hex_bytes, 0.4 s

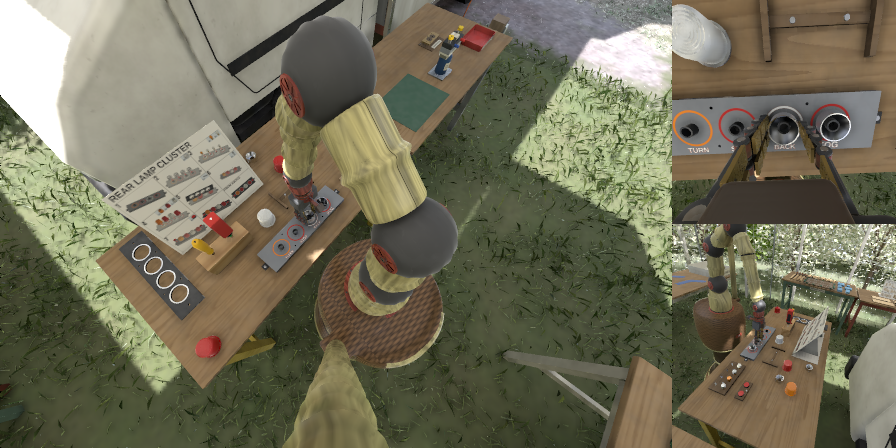R -106 847 398, 1 100 0, 64 0 77, 47. Base. Camera 895, 0 92 39, 100 0 0

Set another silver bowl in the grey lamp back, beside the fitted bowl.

8048028448008008008A9800800800
